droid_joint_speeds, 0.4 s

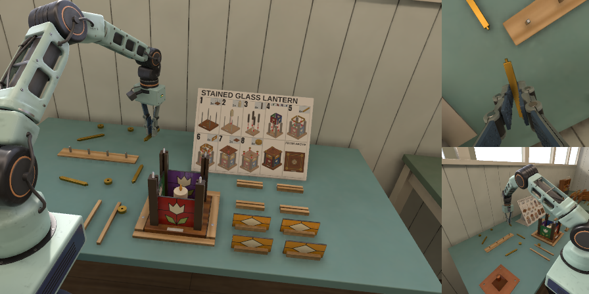R joints -4 52 -25 71 22 61 -6, 640 -109 91, 1 0 -100, 29 96 0, 11. Torso joints 357. Base. Camera -375 -400 657, 86 2 -51, 7 -99 8

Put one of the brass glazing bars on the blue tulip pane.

[0.01, -0.56, -0.10, 0.65, -0.12, -0.09, -0.38, 1.00, 0.003, 0.000, 0.000, 0.000]
